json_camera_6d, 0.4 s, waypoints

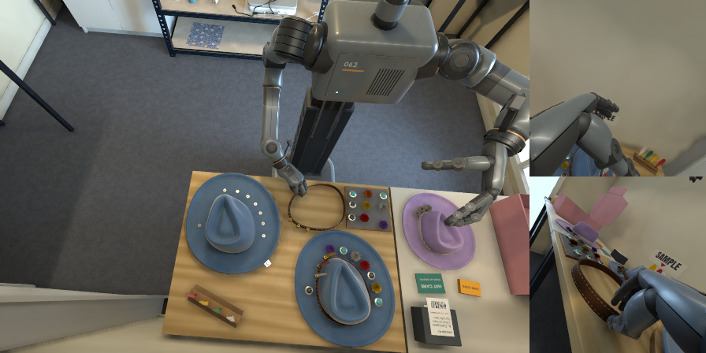R 143 54 1159, 23 65 73, 60 49 -63, 18, tips 17 30 123, 25 64 125, 6 64 125, -13 40 67. L 355 32 566, -86 34 38, -21 -92 33, 96, tips 17 13 122, 29 -106 123, 6 -107 125, -18 -107 121. Base. Camera 1963, 4 -39 -92
{"right": {"position": [0.143, 0.054, 1.159], "rotation": [0.769, -0.578, 0.275, 0.597, 0.495, -0.631], "gripper": 0.018, "thumb": [0.017, 0.030, 0.123], "index": [0.025, 0.064, 0.125], "middle": [0.006, 0.064, 0.125], "ring": [-0.013, 0.040, 0.067]}, "left": {"position": [0.355, 0.032, 0.566], "rotation": [-0.465, -0.201, -0.862, -0.214, -0.919, 0.330], "gripper": 0.096, "thumb": [0.017, 0.013, 0.122], "index": [0.029, -0.106, 0.123], "middle": [0.006, -0.107, 0.125], "ring": [-0.018, -0.107, 0.121]}, "base": [0.000, 0.000, 0.000]}

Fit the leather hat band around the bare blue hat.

{"right": {"position": [0.142, 0.058, 1.167], "rotation": [0.769, -0.577, 0.276, 0.598, 0.495, -0.631], "gripper": 0.018, "thumb": [0.017, 0.029, 0.124], "index": [0.025, 0.064, 0.125], "middle": [0.006, 0.064, 0.125], "ring": [-0.013, 0.040, 0.067]}, "left": {"position": [0.355, 0.031, 0.566], "rotation": [-0.465, -0.202, -0.862, -0.214, -0.919, 0.331], "gripper": 0.096, "thumb": [0.017, 0.013, 0.122], "index": [0.029, -0.106, 0.124], "middle": [0.006, -0.107, 0.125], "ring": [-0.018, -0.107, 0.121]}, "base": [0.000, 0.000, 0.000]}
